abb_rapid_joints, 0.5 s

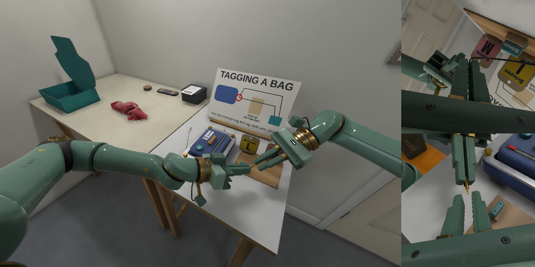R joints 97 21 -91 63 -68 96 -130, 544 -14 89, -47 68 -56, 76 64 14, 12. L joints 73 49 -85 126 8 -30 -87, 513 24 83, 57 -78 -26, 70 63 -33, 4. Torso joints 204. Base. Head 23 39. Camera 206 34 447, 71 31 -63, 40 -92 0
T_ROB_R: MoveAbsJ [97.0,20.9,-90.8,62.7,-67.7,96.1,-130.0], vmax, fine, tool0;
T_ROB_R: g_MoveTo 12.5;
T_ROB_L: MoveAbsJ [73.2,49.4,-85.0,126.4,8.2,-29.7,-87.0], vmax, fine, tool0;
T_ROB_L: g_MoveTo 3.7;
Set_torso [204.3];
Set_base [0.0,0.0,0.0];
Set_head [23.3,39.4];

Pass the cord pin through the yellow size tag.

T_ROB_R: MoveAbsJ [101.0,21.2,-91.9,61.1,-66.9,90.5,-97.1], vmax, fine, tool0;
T_ROB_R: g_MoveTo 18.4;
T_ROB_L: MoveAbsJ [72.8,45.8,-82.4,127.5,15.3,-48.6,-79.7], vmax, fine, tool0;
T_ROB_L: g_MoveTo 0.4;
